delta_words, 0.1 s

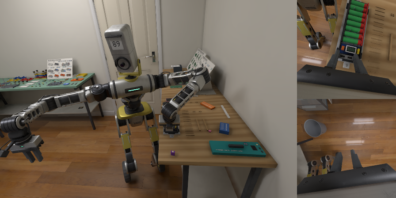R -583 520 472, 0 100 0, -100 0 -9, 27. L 77 559 692, 5 86 51, 99 0 -10, 43. Base. Camera 612, -4 46 89, 100 9 0

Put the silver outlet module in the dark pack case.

R right 0 tipaway 0 L right 2 down 3 tipaway 0 close 10 B500500500
